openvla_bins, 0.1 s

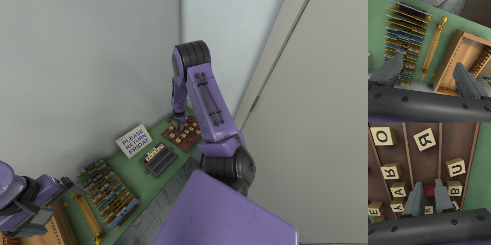R -29 32 813, 0 69 72, -86 -37 35, 23. L -344 245 348, 0 70 72, -53 61 -59, 94. Base. Head -58 46. Camera 632, 0 -69 -72

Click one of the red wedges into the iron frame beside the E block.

128 124 124 128 128 128 35 128 128 128 128 128 128 255 128 128 128 128 128
